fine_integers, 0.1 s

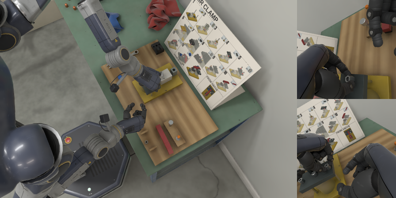R 373 -88 139, 50 73 -47, 83 -56 0, 10, tips 15 29 124, 15 64 125, 6 43 74, -10 40 66, -21 39 59. L 464 -38 117, 17 13 -98, -55 83 1, 0, tips 15 -36 124, 16 -59 125, 6 -44 68, -9 -40 60, -21 -40 54. Base. Camera 267 -411 1049, 16 33 -93, 88 -48 -2
37285,-8845,13861,-20780,-10954,-12431,962,1494,2911,12400,1504,6416,12528,631,4329,7400,-955,4027,6595,-2100,3918,5938,46416,-3788,11745,-8461,28100,1102,37,1535,-3610,12361,1576,-5880,12488,615,-4413,6823,-948,-4015,5991,-2103,-3984,5426,0,0,0

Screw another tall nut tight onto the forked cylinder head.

37286,-8824,13883,-20774,-10943,-12434,970,1510,2995,12397,1546,6397,12522,622,4323,7403,-958,4034,6543,-2079,3910,5941,46531,-3779,11692,-3081,29094,338,0,1623,-4988,11839,1758,-4536,11972,615,-4413,6523,-948,-4115,5691,-2103,-4084,5226,4,3,1
